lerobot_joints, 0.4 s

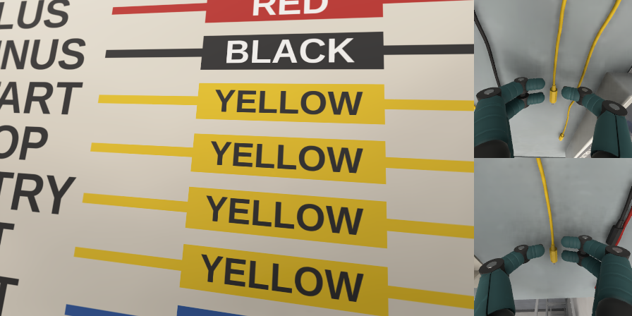R joints 109 38 -90 79 92 -85 74, 541 -94 816, -4 -20 -98, 99 -17 0, 23, tips 0 -20 130, 12 19 131, -12 19 131. L joints 95 59 -76 74 80 -85 28, 608 314 819, 3 20 -98, -99 16 0, 23, tips 0 21 129, 12 -19 131, -12 -19 131. Torso joints 417. Base. Head 0 23. Camera 193 0 984, 92 0 -39, 0 -100 0
{"right_j1.pos": 108.7, "right_j2.pos": 38.1, "right_j3.pos": -90.2, "right_j4.pos": 78.8, "right_j5.pos": 91.7, "right_j6.pos": -85.4, "right_j7.pos": 73.7, "right_grip.pos": 18, "right_thumb_x.pos": 0.0, "right_thumb_y.pos": -20.4, "right_thumb_z.pos": 129.6, "right_index_x.pos": 11.5, "right_index_y.pos": 19.2, "right_index_z.pos": 130.6, "right_middle_x.pos": -11.5, "right_middle_y.pos": 19.3, "right_middle_z.pos": 130.5, "left_j1.pos": 94.7, "left_j2.pos": 59.2, "left_j3.pos": -75.9, "left_j4.pos": 74.0, "left_j5.pos": 79.8, "left_j6.pos": -85.2, "left_j7.pos": 27.9, "left_grip.pos": 18, "left_thumb_x.pos": 0.0, "left_thumb_y.pos": 20.5, "left_thumb_z.pos": 129.4, "left_index_x.pos": 11.5, "left_index_y.pos": -19.0, "left_index_z.pos": 131.0, "left_middle_x.pos": -11.5, "left_middle_y.pos": -19.3, "left_middle_z.pos": 130.6, "t1.pos": 417.3, "forward.pos": 0.0, "left.pos": 0.0, "turn_left.pos": 0.0, "pan.pos": 0.0, "tilt.pos": 23.0}

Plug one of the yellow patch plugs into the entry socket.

{"right_j1.pos": 106.8, "right_j2.pos": 40.9, "right_j3.pos": -90.9, "right_j4.pos": 81.8, "right_j5.pos": 90.2, "right_j6.pos": -83.8, "right_j7.pos": 73.5, "right_grip.pos": 18, "right_thumb_x.pos": 0.0, "right_thumb_y.pos": -20.5, "right_thumb_z.pos": 129.5, "right_index_x.pos": 11.5, "right_index_y.pos": 19.3, "right_index_z.pos": 130.5, "right_middle_x.pos": -11.5, "right_middle_y.pos": 19.9, "right_middle_z.pos": 130.4, "left_j1.pos": 93.8, "left_j2.pos": 60.0, "left_j3.pos": -77.6, "left_j4.pos": 72.0, "left_j5.pos": 80.4, "left_j6.pos": -82.4, "left_j7.pos": 25.3, "left_grip.pos": 18, "left_thumb_x.pos": 0.0, "left_thumb_y.pos": 20.6, "left_thumb_z.pos": 129.3, "left_index_x.pos": 11.5, "left_index_y.pos": -19.2, "left_index_z.pos": 130.9, "left_middle_x.pos": -11.5, "left_middle_y.pos": -19.9, "left_middle_z.pos": 130.5, "t1.pos": 417.6, "forward.pos": -0.1, "left.pos": 0.2, "turn_left.pos": 0.0, "pan.pos": 0.0, "tilt.pos": 23.0}
